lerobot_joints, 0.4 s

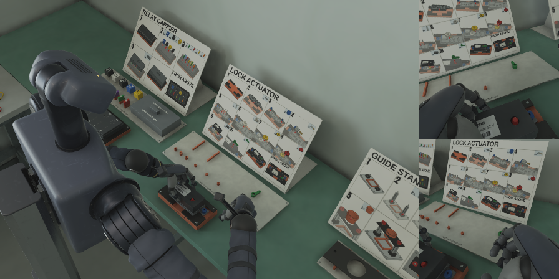R joints 22 57 -51 118 58 -35 42, 420 -112 123, -18 56 -81, 95 31 0, 15, tips 17 26 106, 17 68 108, 6 43 74, -10 40 66, -22 39 59. L joints -4 30 -46 128 -8 -65 77, 366 52 72, 8 -44 -89, -98 -18 0, 34, tips 15 -14 124, 16 -81 125, 7 -45 62, -10 -42 56, -22 -42 51. Torso joints 847. Camera -113 -804 1388, 38 56 -73, 82 -57 -1
{"right_j1.pos": 21.5, "right_j2.pos": 56.9, "right_j3.pos": -51.1, "right_j4.pos": 118.3, "right_j5.pos": 57.7, "right_j6.pos": -35.2, "right_j7.pos": 41.6, "right_grip.pos": 15, "right_thumb_x.pos": 17.2, "right_thumb_y.pos": 25.9, "right_thumb_z.pos": 106.1, "right_index_x.pos": 17.1, "right_index_y.pos": 67.9, "right_index_z.pos": 107.7, "right_middle_x.pos": 5.8, "right_middle_y.pos": 43.4, "right_middle_z.pos": 74.1, "right_ring_x.pos": -9.8, "right_ring_y.pos": 40.0, "right_ring_z.pos": 65.9, "right_little_x.pos": -21.7, "right_little_y.pos": 38.9, "right_little_z.pos": 59.3, "left_j1.pos": -4.5, "left_j2.pos": 30.4, "left_j3.pos": -45.6, "left_j4.pos": 128.0, "left_j5.pos": -8.0, "left_j6.pos": -64.8, "left_j7.pos": 77.2, "left_grip.pos": 36, "left_thumb_x.pos": 15.2, "left_thumb_y.pos": -13.6, "left_thumb_z.pos": 124.3, "left_index_x.pos": 15.5, "left_index_y.pos": -80.8, "left_index_z.pos": 125.2, "left_middle_x.pos": 6.6, "left_middle_y.pos": -44.9, "left_middle_z.pos": 62.4, "left_ring_x.pos": -10.0, "left_ring_y.pos": -42.4, "left_ring_z.pos": 56.2, "left_little_x.pos": -21.8, "left_little_y.pos": -41.8, "left_little_z.pos": 51.0, "t1.pos": 846.6}

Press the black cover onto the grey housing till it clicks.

{"right_j1.pos": 21.5, "right_j2.pos": 56.9, "right_j3.pos": -51.1, "right_j4.pos": 118.3, "right_j5.pos": 57.8, "right_j6.pos": -35.2, "right_j7.pos": 41.6, "right_grip.pos": 15, "right_thumb_x.pos": 17.7, "right_thumb_y.pos": 25.4, "right_thumb_z.pos": 106.0, "right_index_x.pos": 17.3, "right_index_y.pos": 67.6, "right_index_z.pos": 107.3, "right_middle_x.pos": 6.3, "right_middle_y.pos": 43.5, "right_middle_z.pos": 73.7, "right_ring_x.pos": -9.8, "right_ring_y.pos": 39.8, "right_ring_z.pos": 65.9, "right_little_x.pos": -21.3, "right_little_y.pos": 38.9, "right_little_z.pos": 58.9, "left_j1.pos": -4.9, "left_j2.pos": 30.9, "left_j3.pos": -45.6, "left_j4.pos": 127.4, "left_j5.pos": -8.2, "left_j6.pos": -62.9, "left_j7.pos": 77.4, "left_grip.pos": 20, "left_thumb_x.pos": 16.2, "left_thumb_y.pos": -31.9, "left_thumb_z.pos": 121.4, "left_index_x.pos": 17.0, "left_index_y.pos": -62.9, "left_index_z.pos": 122.4, "left_middle_x.pos": 6.6, "left_middle_y.pos": -44.9, "left_middle_z.pos": 62.3, "left_ring_x.pos": -10.4, "left_ring_y.pos": -41.9, "left_ring_z.pos": 56.7, "left_little_x.pos": -21.3, "left_little_y.pos": -41.4, "left_little_z.pos": 51.4, "t1.pos": 846.6}
